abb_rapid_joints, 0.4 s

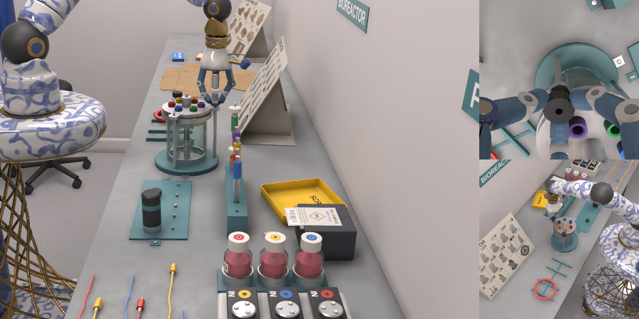R joints -54 43 -52 97 38 60 132, 517 149 194, -1 -1 -100, -80 -61 1, 21, tips 0 -19 146, 16 10 146, -16 10 146. Torso joints 577. Base. Camera 702 -1297 668, -7 91 -41, 100 9 3
MoveAbsJ [-54.4,43.5,-51.9,97.3,38.4,59.5,132.1], vmax, fine, tool0;
g_MoveTo 21.4;
Set_thumb [0.0,-19.1,145.6];
Set_index [15.6,9.9,145.7];
Set_middle [-15.9,9.6,145.6];
Set_torso [577.5];
Set_base [0.0,0.0,0.0];

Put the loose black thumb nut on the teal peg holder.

MoveAbsJ [-47.3,38.7,-40.6,97.4,29.1,55.4,86.0], vmax, fine, tool0;
g_MoveTo 6.6;
Set_thumb [0.0,-8.1,140.5];
Set_index [0.7,0.0,137.6];
Set_middle [-1.0,1.0,137.6];
